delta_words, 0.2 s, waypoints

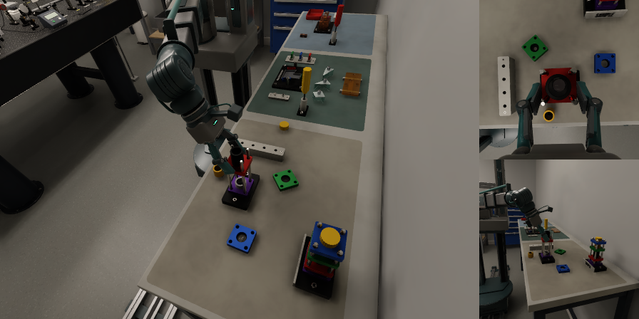R -52 443 395, 45 87 -18, -38 0 -93, 55. Camera 572, -6 75 66, 100 8 0

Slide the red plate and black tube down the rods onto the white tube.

R down 39 close 9
